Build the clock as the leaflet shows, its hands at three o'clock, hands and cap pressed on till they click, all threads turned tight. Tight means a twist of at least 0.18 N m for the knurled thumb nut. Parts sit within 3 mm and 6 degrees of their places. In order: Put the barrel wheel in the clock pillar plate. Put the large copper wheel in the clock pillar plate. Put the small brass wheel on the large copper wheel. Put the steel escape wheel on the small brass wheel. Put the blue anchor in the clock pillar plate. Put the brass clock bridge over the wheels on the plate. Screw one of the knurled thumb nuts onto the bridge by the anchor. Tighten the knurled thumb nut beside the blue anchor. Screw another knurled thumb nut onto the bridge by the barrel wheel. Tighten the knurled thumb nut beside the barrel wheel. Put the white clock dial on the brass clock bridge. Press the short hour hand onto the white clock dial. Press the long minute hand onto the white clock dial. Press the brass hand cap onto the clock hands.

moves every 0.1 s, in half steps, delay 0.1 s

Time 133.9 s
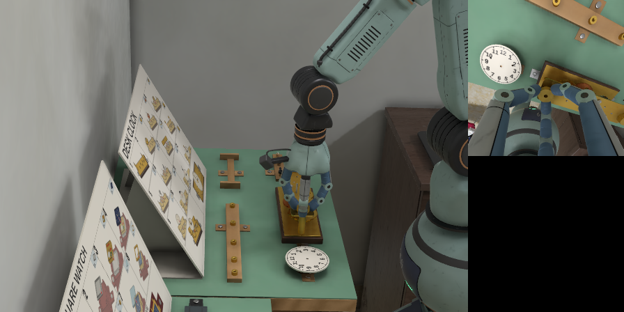C528 R543702586500600500524500597020t500482646i515509646m485509646e602577599

R500498500500618500500
R501498499500612500500
R500498500500568500500
R500498500500526500500
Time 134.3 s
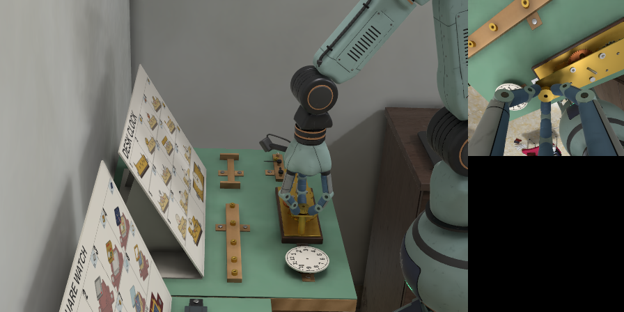C528 R543702586500600500587500549020t500482646i515509646m485509646e602577599

Rt500513494i484490491m516489490
Rt500510495i487492493m513490492
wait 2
R499496499t500511495
R500496497
Rt500512495i486491492m514490492
Rt500514493i483490490m516489490
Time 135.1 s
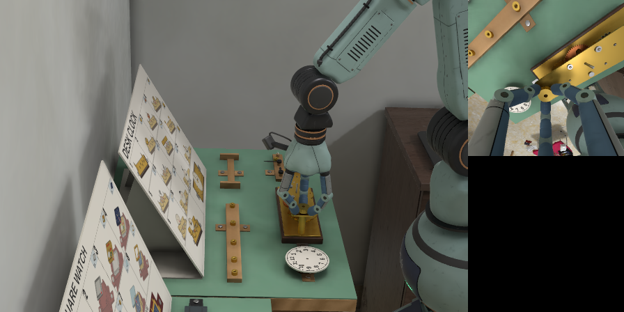C528 R543702586500600500590500544020t500482646i516508646m485508646e602577599

Rt500515493i481489489m518488489
Rt500516492i480488488m519487488
R499496499500498500500t500508497i490494495m510493495
R499496499500494500500t500499500i500500501m499500500
R501498499500466500500t500498500i502501500m498501500
R501498499500422500500t500496500i504502500m497502500
R500498500500392500500t500494500i505502499m495503500
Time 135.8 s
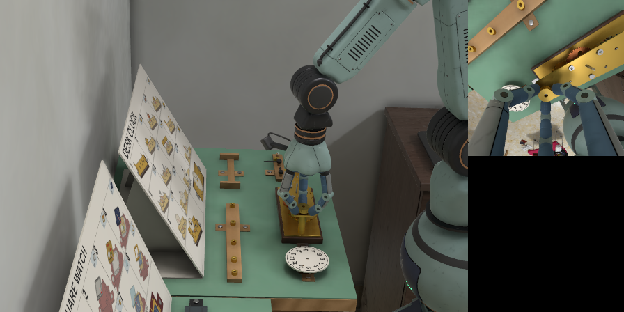C528 R543702585500600500584500554023t500480646i517510647m483509646e602577599

R500500500500384500500i505503499
R500500500500384500500i503502500m497502500
R500500500500382500500
R500500500500380500500
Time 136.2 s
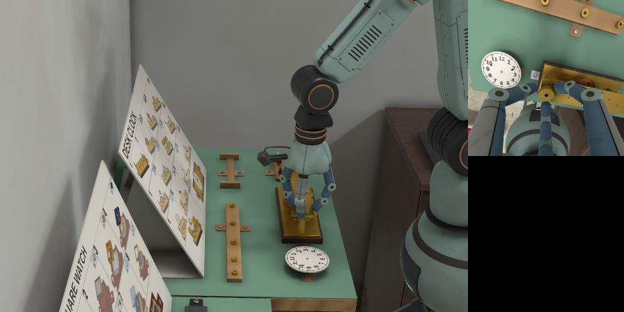C528 R543702585500600500516500599034t500475646i522513646m478512646e602577599

R500500500500384500500
R500500500499382499500
R500500500499380499500
R500500500500380500500
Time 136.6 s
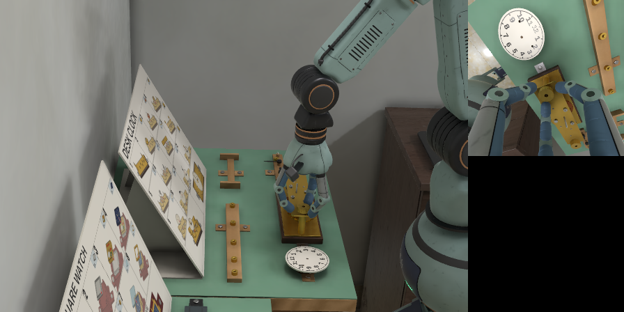C528 R543701585500600500433500574035t500474646i523513647m478512646e602577599

R500500500500384500500
R500500500500382500500
R500502500500380500500
R500500500500380500500
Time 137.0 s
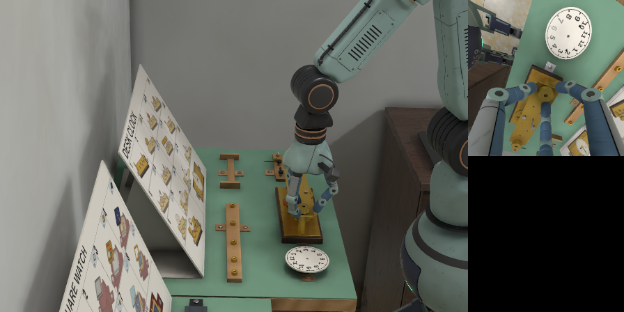C528 R543701585500600500400500495035t500474646i523513647m478512646e602577599

R500500500500382500500
R500500500500382500500
R500500500500380500500
R500500500500382500500
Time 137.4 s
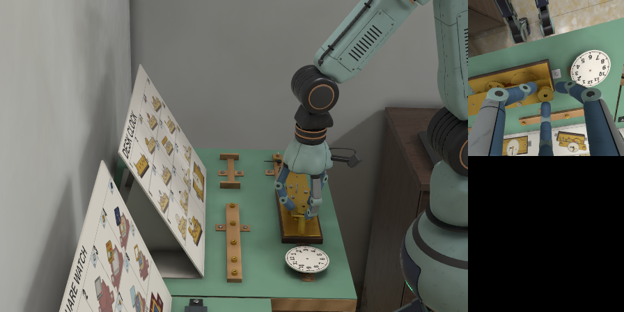C528 R543702585500600500442500419035t500474646i523513647m478512646e602577599

R500500500500382500500
R500500500500382500500
R500500500500380500500
R500500500500382500500
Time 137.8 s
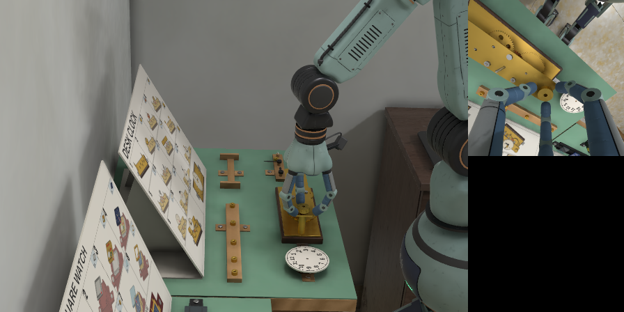C528 R543702585500600500527500404035t500474646i523513647m478512646e602577599

R500500500500382500500
R500500500500382500500
R500500500500380500500
R500500500500410500500
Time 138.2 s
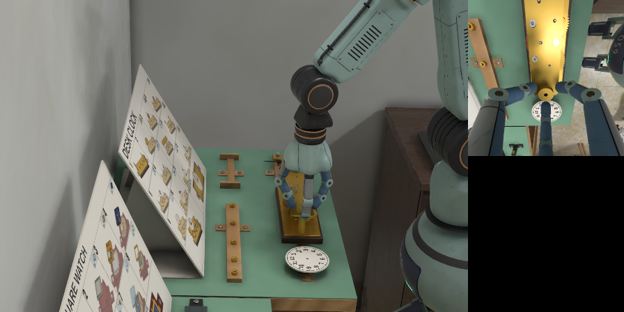C528 R543702585500600500592500462035t500474646i523513647m478512646e602577599

R500500500500458500500
R500500500500490500500
hold
hold
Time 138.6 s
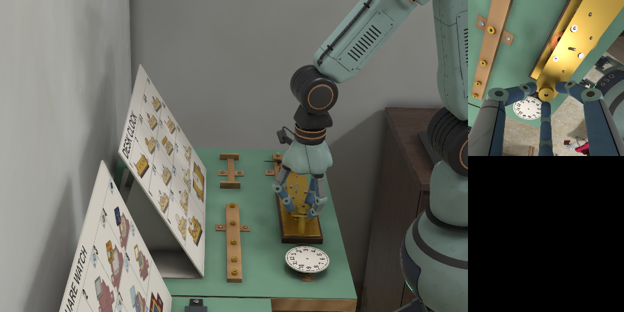C528 R543702585500600500600500502035t500474646i523513647m478512646e602577599

hold
hold
R500502500
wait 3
Rt500504500i496497500m504498500
hold
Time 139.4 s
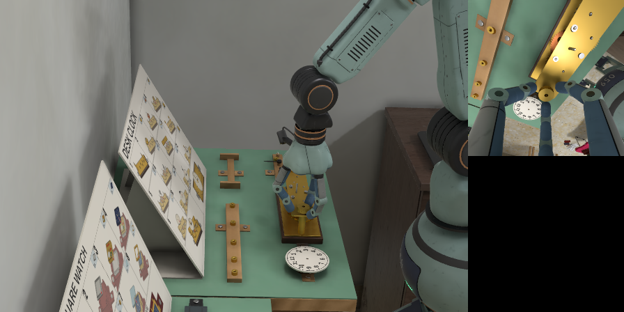C528 R543702585500600500600500501035t500474646i523513647m478512646e602577599

Rt500504500i495497500m504498500
Rt500504500i495498500m504498500
Rt500504500i495498500m504498500
Rt500504500i499500499m504498500
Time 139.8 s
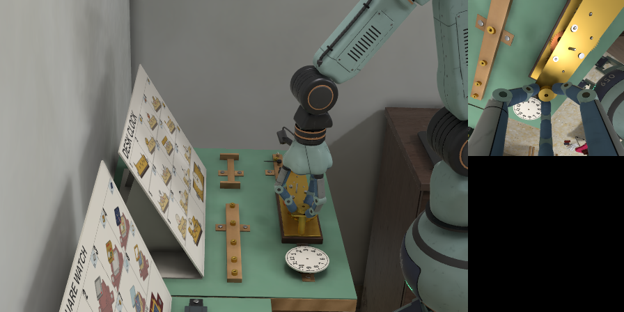C528 R543702585500600500600500501024t500480646i518510647m483510647e602577599

Rt500499500i498499499m501500500
Rt500506497i490494495m508495495
Rt500511495i483490492m514491492
Rt500512495i483490491m515491492
R500500500500526500500m514492492
R500500500500574500500
R500498500500608500500
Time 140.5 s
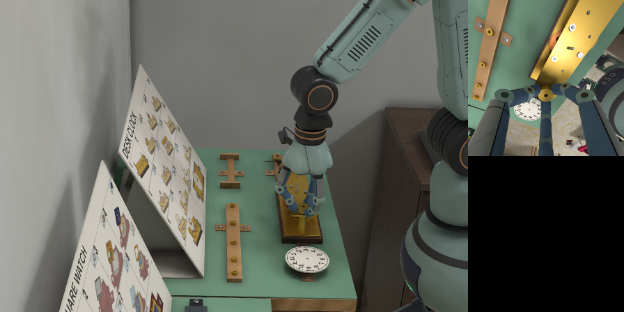C528 R543702585500600500600500494020t500482646i516509646m485508646e602577599

R500498500500618500500t500512495i483491491m515492492
R500500500500620500500t500513493i481490489m517490490
R500500500500618500500t500515493i479489488m519489489
R500498500500618500500t500516492i478488487m520489488
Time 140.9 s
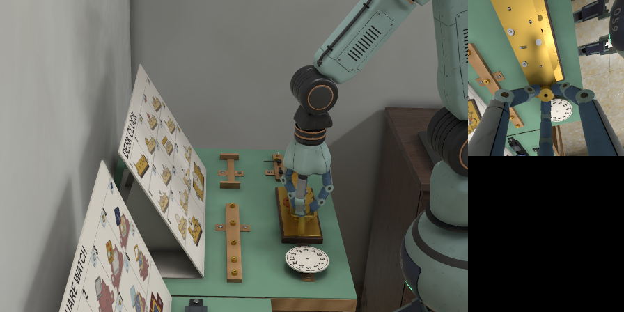C528 R543702585500600500561500421020t500482646i516509646m485508646e602577599

R500498500500618500500
R500498500500618500500
R501498499500618500500
R501498499500620500500
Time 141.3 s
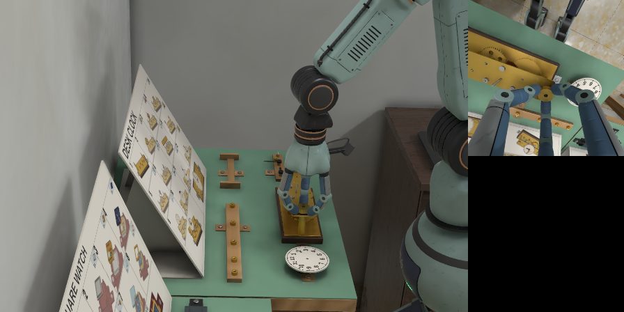C528 R543702585500600500477500403019t500482646i516509646m485508646e602577599

R501498499500620500500
R501498499500618500500
R501498499499618499500
R501498499499620499500
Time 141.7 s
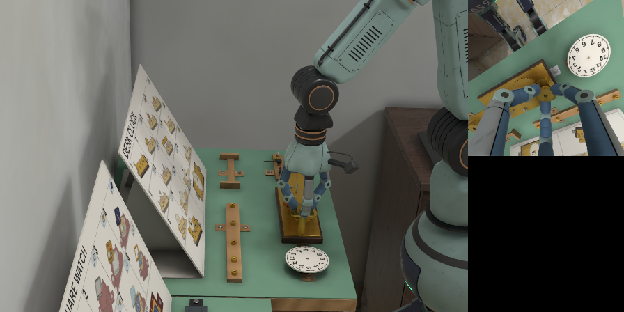C528 R543702585500600500409500458019t500482646i515509646m485508646e602577599

R501498499500620500500
R501498499500620500500
R501498499500620500500
R501498499500618500500
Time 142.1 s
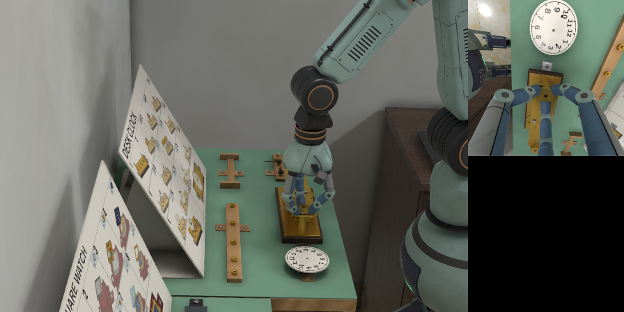C528 R543702586500600500410500545019t500482646i515509646m485509646e602577599

R501498499500620500500
R500498500500620500500
R500498500500618500500
R500498497500618500500
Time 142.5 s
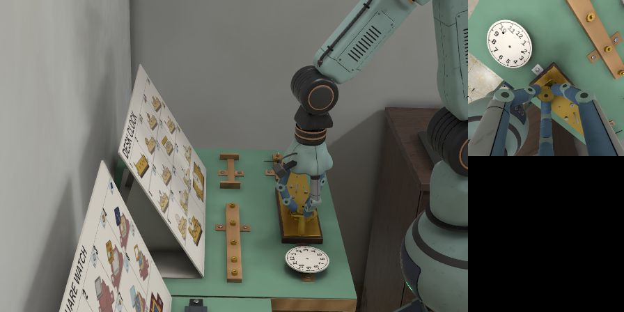C528 R543702586500600500479500598019t500482646i515509647m485509646e602577599

R500498500500620500500
R500498500500618500500
R500498500500618500500
R500498500500590500500
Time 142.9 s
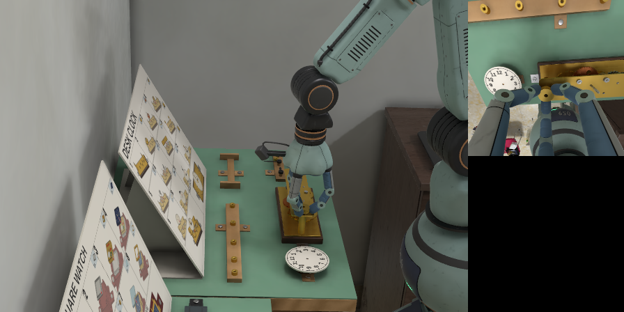C528 R543702585500600500564500577019t500482646i516509647m485509646e602577599

R500498500500542500500
R500498500500512500500t500513494i482490490m517490490
Rt500510495i485491492m514491492
hold
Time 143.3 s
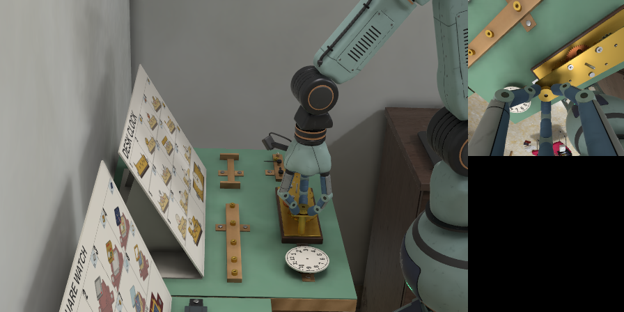C528 R543702585500600500590500545019t500482646i516509647m485509646e602577599

R500498500500496500500t500506497i492495496m507496496
R500498500500494500500t500501500i499500500m501500500
R500498500500468500500t500498500i502501500m498502500
R500498500500422500500t500496500i503502500m497502500
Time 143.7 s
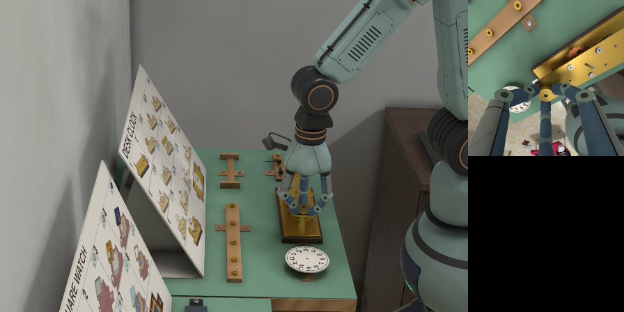C528 R543702586500600500589500546021t500481646i516509647m484509646e602577599

R500500500500392500500t500494499i506503499m495504499
R500500500500382500500t500494500i506503499m495504500
R500500500500380500500t500497501i504502500m496502501
R500500500500384500500m498501501
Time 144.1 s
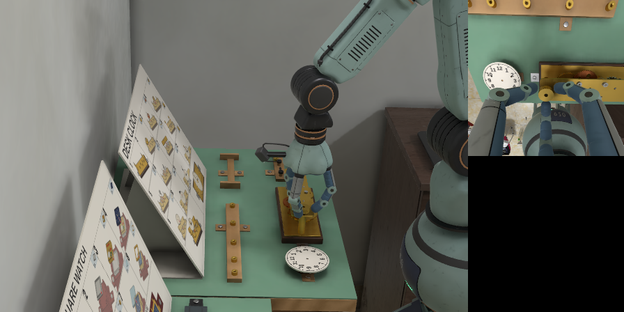C528 R543702586500600500536500593033t500475646i521512646m479512646e602577599

R500500500500382500500
R500500500500380500500
R500500500499384499500i499500500
R500500500499382499500
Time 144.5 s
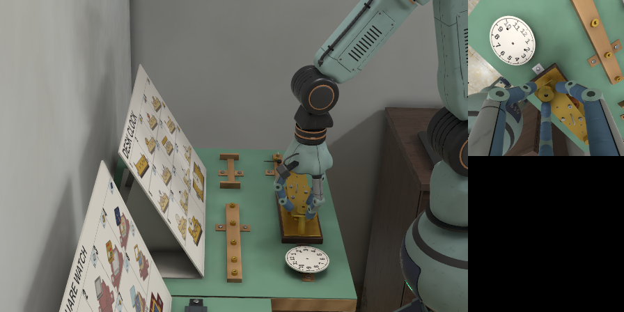C528 R543702585500600500450500587036t500474647i523513647m477513647e602577599

R500500500500382500500
R500500500500384500500
R500500500500384500500
R500500500500382500500
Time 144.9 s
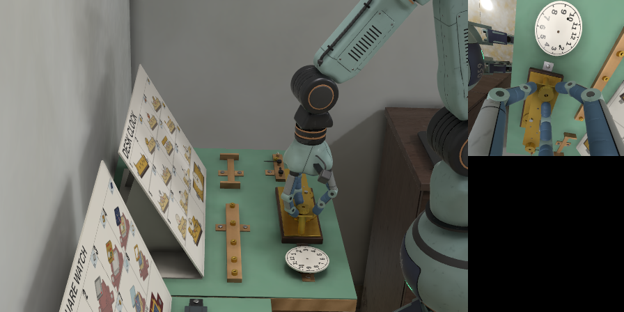C528 R543702585500600500401500515036t500474647i522513647m477513647e602577599

R500500500500380500500
R500500500500382500500
R500500500500382500500
R500500500500384500500
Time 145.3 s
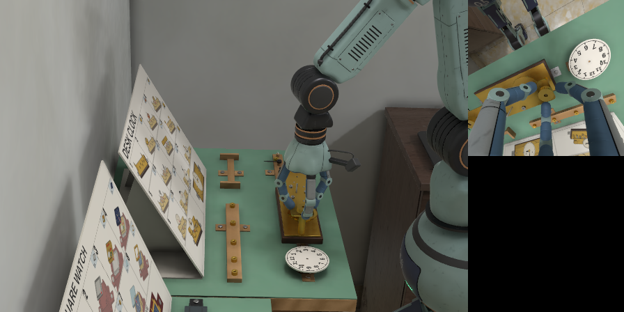C528 R543702585500600500426500433036t500474647i522513647m477513647e602577599

R500500500500382500500
R500500500500382500500
R500500500500382500500
R500500500500382500500
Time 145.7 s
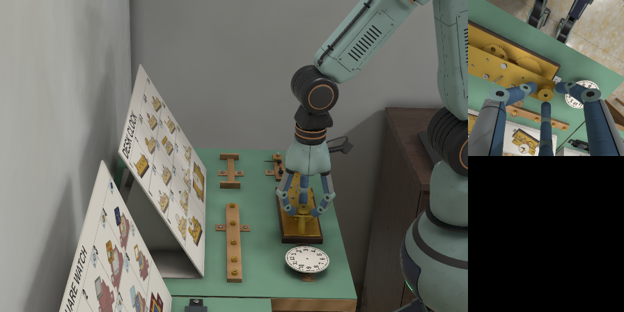C528 R543702585500600500506500400036t500474647i522513647m477513647e602577599

R500500500500382500500
R500500500500380500500
R500500500500380500500
R500500500500384500500
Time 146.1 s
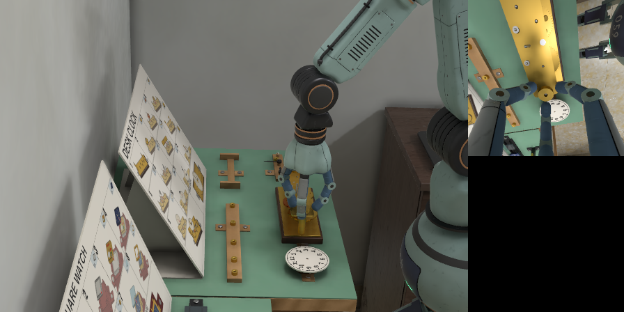C528 R543702585500600500582500442036t500474647i522513647m477513647e602577599

R500500500500408500500
R500500500500456500500
hold
hold
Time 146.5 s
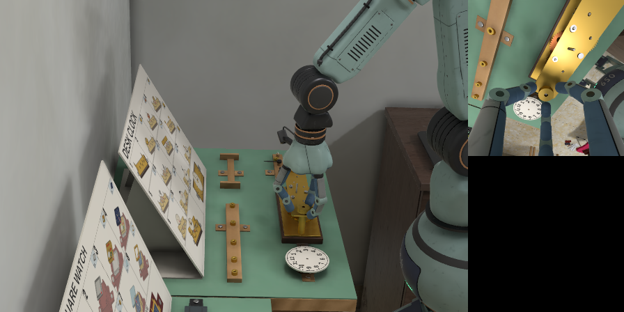C528 R543702585500600500600500502036t500474647i522513647m477513647e602577599

Rt500506500i496497500m505497500
hold
Rt500506500i496497500m505497500
Rt500506500i496497500m505497500
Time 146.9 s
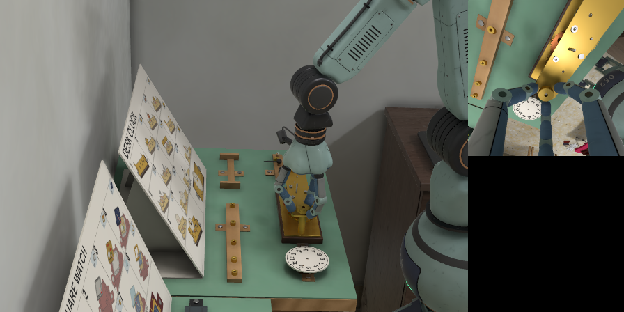C528 R543702585500600500600500502029t500479647i520512647m480511647e602577599

Rt500506500i496497500m505497500
Rt500501499i495497500m505497499
Rt500506497i494497497m506496497
Rt500513494i487492492m514492492
Rt500519491i480488487m521488487
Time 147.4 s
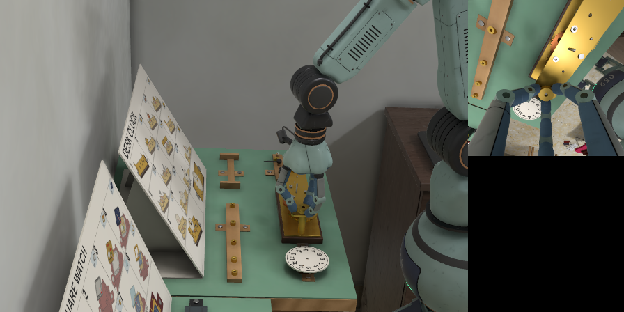C528 R543702585500600500600500502022t500481647i517509647m484509648e602577599

Rt500519490i479488487m522488486
R500500500500508500500
R501500501500550500500
R501500501500594500500m521487486
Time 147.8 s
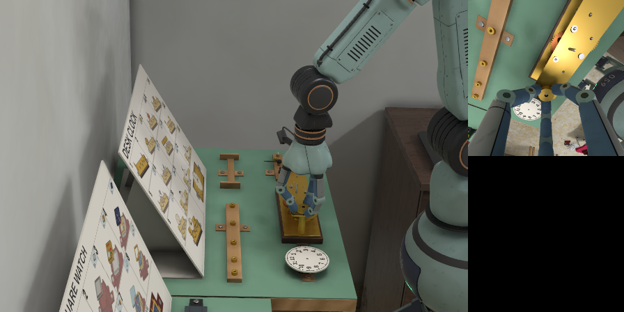C528 R543702585500600500600500500019t500483647i516509646m485509647e602577599

R501500501500616500500
R501500501500620500500
R503500500500620500500
R501500499500618500500
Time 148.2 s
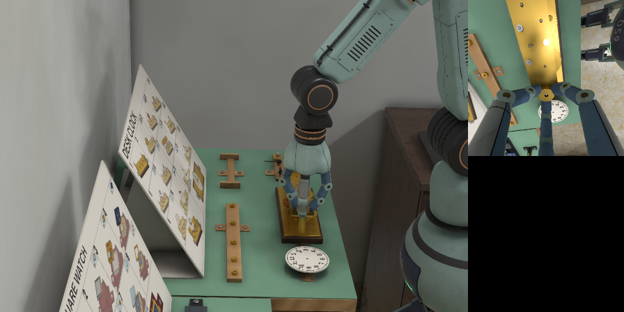C528 R543702586500600500570500429019t500483647i516509646m485509647e602577599

R501498499500618500500
R501498499500620500500
R501500499500622500500
R501500499500622500500
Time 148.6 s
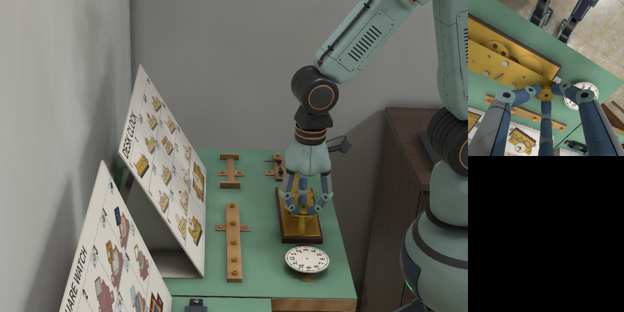C528 R543702586500600500489500401019t500483647i516509646m485509647e602577599

R501498499499618499500
R501498499499618499500
R500498500500620500500
R499498499500620500500
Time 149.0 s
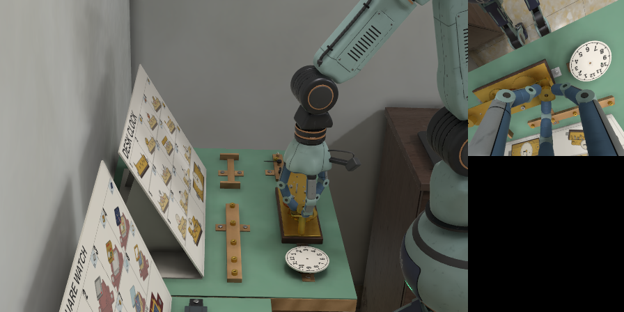C528 R543702586500600500415500448019t500483647i516509646m485509647e602577599

R500498497500620500500
R500498500500618500500
R500498500500620500500m520486486
R499498499500618500500
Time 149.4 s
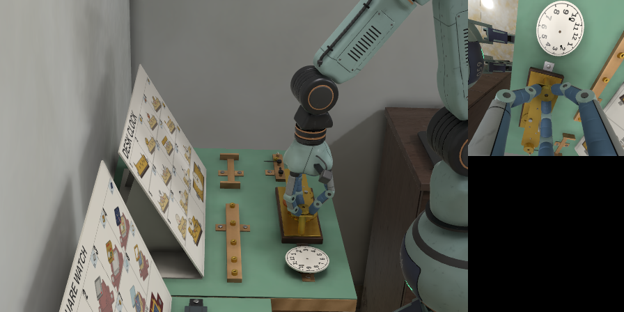C528 R543702586500600500406500535019t500483647i516509646m485509647e602577599

R499498499500618500500
R500498500500620500500
R500498500500620500500
R500498500500618500500
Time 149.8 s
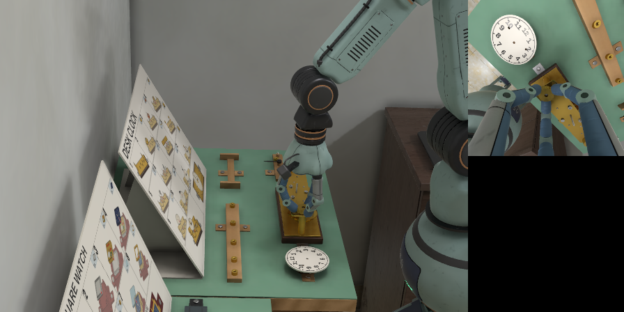C528 R543702585500600500469500595019t500483647i516509646m485509646e602577599

R500498500500620500500
R500498500501620499500
R500498500501620499500
R500498500501610501500
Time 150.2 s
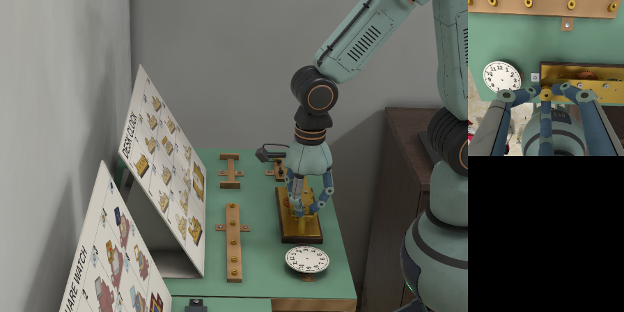C528 R543702585500600500555500584019t500483647i516509646m485509646e602577599

R500498500501568501500
R500498500500524500500
hold
hold
